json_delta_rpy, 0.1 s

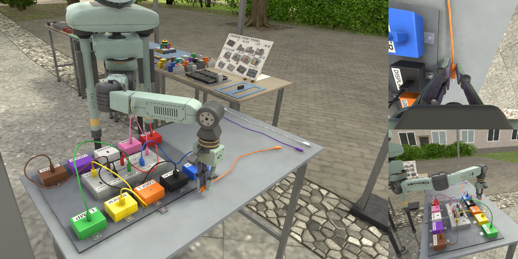R 838 153 50, 0 0 -100, 88 48 0, 12. Base. Camera 1501 -171 628, -82 34 -46, 37 93 3

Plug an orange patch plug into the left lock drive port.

{"arm": {"position": {"x": -1.2, "y": 0.6, "z": 26.1}, "grip": 0.08}}
